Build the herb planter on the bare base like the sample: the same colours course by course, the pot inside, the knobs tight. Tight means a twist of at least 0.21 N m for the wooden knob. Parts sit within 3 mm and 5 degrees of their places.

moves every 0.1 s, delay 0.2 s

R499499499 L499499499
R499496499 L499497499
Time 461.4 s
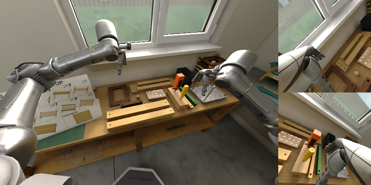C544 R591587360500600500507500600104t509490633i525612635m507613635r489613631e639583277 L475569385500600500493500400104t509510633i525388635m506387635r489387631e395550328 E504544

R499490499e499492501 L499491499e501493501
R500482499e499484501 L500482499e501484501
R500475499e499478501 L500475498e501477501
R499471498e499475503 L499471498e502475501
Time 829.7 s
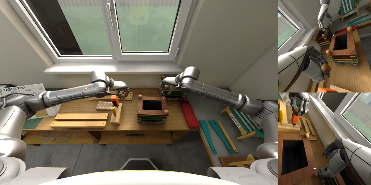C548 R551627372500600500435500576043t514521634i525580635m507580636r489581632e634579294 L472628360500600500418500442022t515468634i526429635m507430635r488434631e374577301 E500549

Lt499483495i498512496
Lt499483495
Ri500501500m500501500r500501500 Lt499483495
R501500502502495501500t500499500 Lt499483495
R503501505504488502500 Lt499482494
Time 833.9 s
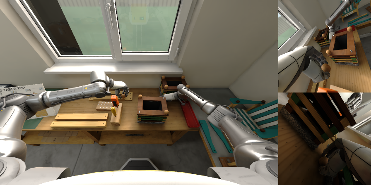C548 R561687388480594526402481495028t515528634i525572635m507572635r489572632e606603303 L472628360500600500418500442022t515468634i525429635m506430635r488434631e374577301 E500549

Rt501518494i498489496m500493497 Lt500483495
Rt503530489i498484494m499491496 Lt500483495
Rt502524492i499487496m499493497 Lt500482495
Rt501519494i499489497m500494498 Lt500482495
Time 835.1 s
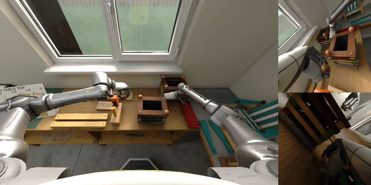C548 R561682388480594526402481495023t515531633i525570635m507570635r489566632e609602302 L475628357500600500424500435022t515468634i525429635m506430635r488434631e376580301 E500549

R516458493t501525491i498485495m500492497e525480492 L540509470501473500500t500475491i498517495m501507498
R516460491t502528490i498483495m499491497e524480491 L538509471501475500500t500475491i498517494
R515459489t502528490e523480490 L534508474501477501500t500476492
R510457488500496500500t502529489i498481494m500489496r500498500e519478494 L526506479500482501500t500477492
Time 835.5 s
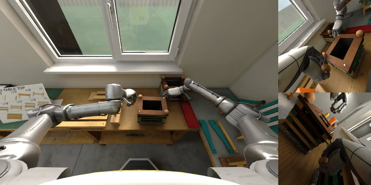C548 R568663386480594526402481495023t516532633i525570635m507570635r489566632e623591297 L492633345501600500455500411022t516468634i525429635m507430635r488434631e395603303 E500549

R505453486499490500500t502528489e513477501 L519504484500487501500t499478493i498516495
R495454487498482499500t501527490i498482494e502478512 L509503491500493500500t499478493m499506498
R486458488498475499500t501526491i497483495m499490497e491482522 L502501496t499479493i499515495
R477467489499471499500t501525492i497484495e482487529 Lt499479493m500506498
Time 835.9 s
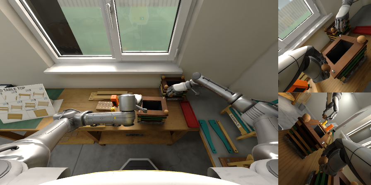C548 R570646381478595523403481483023t515532633i526570635m507570635r489564632e630582296 L500635339500600500473500404022t516468634i524429635m507430635r488434631e409611303 E500549

R472475488499471500500t501523492i497485495m499491497 Lt499480494
R469486486499472501500t500521493i498486495m500492497 Lt499480494
R468493484499473501500t500520494i498487496 Lt499480494i497514496
R472499486500479501500t500519494i499488496m500493497 Lt499480494
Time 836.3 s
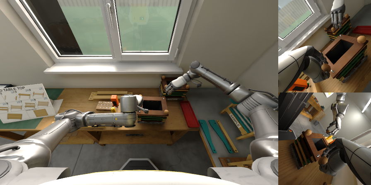C548 R561635375471595512417481447023t515531634i525570635m506570635r489564632e624578305 L500635339500600500474500404022t515468634i526429635m507430635r488434631e410611303 E500549

R478500489500485501500t500519494 Lt499480494m500505498
R488499494500492501500t500518495i499489497m500494498 Lt499481494
R495499497t499515496i498491497 Lt499481494i499514496
R499499498500499500500t499516495i498490497 Lt499481494
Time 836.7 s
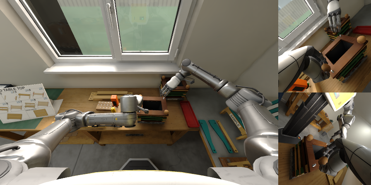C548 R552635371468594505432481430023t515530634i526570635m506569635r489564632e617579310 L501635338500600500473500404022t515468634i524429635m507430635r488434631e410611303 E500549

Rt499516495 Lt499481494
Rt499517495 Lt499481494i498513496
Rt499518495 Lt499481494
R498499499t499519495 Lt499482494
Rt499519495i499489497 L498500500t499481494
R498499499t499518495 Lt499481494
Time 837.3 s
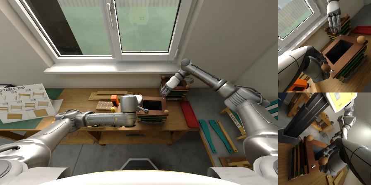C548 R552635371467594505432480429023t515530634i525570635m506569635r489564632e617579311 L500635339500600500473500404022t515468634i525429635m507430635r488434631e410611303 E500549

Rt499518495 Lt499480494i498514495
Rt499517495i498490497 Lt499480493
Rt499517495 Lt499480493
R500501499t499517495 L500502499t499478493i498515495m500506498
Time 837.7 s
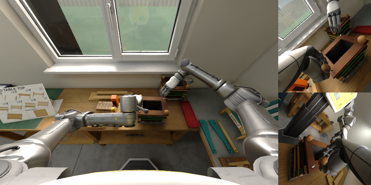C548 R551635371467594505432480429023t515530634i525570635m506570635r489564632e617579311 L500635339500600500473500404022t515468634i525429635m507430635r488434631e409611303 E500549

R501508499t499517495 L502508499t500476492i498516495m500507498
R502515499t498517495 L504514499t500475491i498517494
R502516499t498517495 L503515499t500476492
R501512499t498517495 L501512500t500476492i497516495m499507497
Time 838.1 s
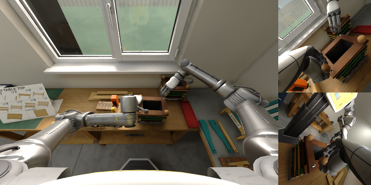C548 R552638371467594505432480429023t515530634i525570635m506570635r489564632e616581311 L501637339500600500473500404022t516468634i526429635m507430635r488434631e410613302 E500549

R500509499t498517495 L500509499t500477492
R499507499t498517495 L499508499t500477492
Rt498517495 Lt500478493m500506498
Rt498517495 Lt500477493
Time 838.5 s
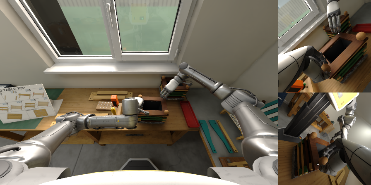C548 R553643371467594505432480429023t515530634i525570635m506569635r489564632e615583311 L502643339500600500473500404022t516468634i525429635m506431635r488434631e410614300 E500549

Rt498517495 Lt500477493
Rt498517495 Lt499477493
Rt498517495 Lt499478493i498515495
Rt497516496i499491498 Lt499480494i498514496m500505498
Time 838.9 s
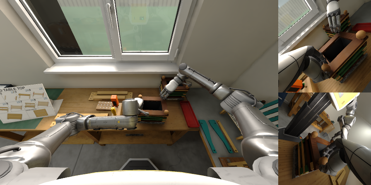C548 R552644371467594505432480429024t515530634i525570635m506569635r489564632e615583311 L502643339500600500473500404022t515468634i525429635m507430635r488434631e410614300 E500549

R499501499t497514496i499492498m500495498 L499501499t499482494
R499503499t497512496i499493498m500496498e496499504 L499503499t499483495i499513496
Rt499505499i500497499m500498499 Lt498483495m500504498
R499500499t500500501i500500499m500499500 Lt498484495i499512496
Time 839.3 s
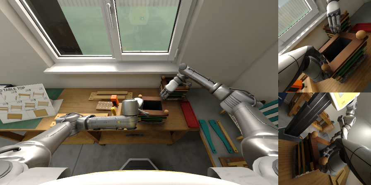C548 R552644371468594505432480429024t515530634i525570635m506569635r489564632e614583311 L502644339500600500473500404022t515468634i524429635m507430635r488434631e410614300 E500549

Rt500499500i500501500m500501500r500501500 Lt498484495
Rr500502500 Lt498484496i498511497m500504499
Rt500500499i500501500m500501500r500502500 Lt498484496
Rt500498500i500502500m500502500r500503500 Lt498484496
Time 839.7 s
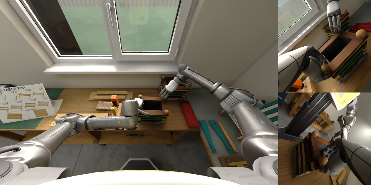C548 R552645371468594505432481429027t515528634i525572635m506571636r489565632e615583311 L502644339500600500474500404023t515469634i525430635m506430635r488434631e409615299 E500549

Rt499496500i500503500m500503500r500504500 Lt498484496
Rm500503500 Lt498484496
Rt500499500m500503500r500504500 Lt498485496
Ri500501500r500506500 Lt498485495
R499498499499500496500r500506500 Lt498485495
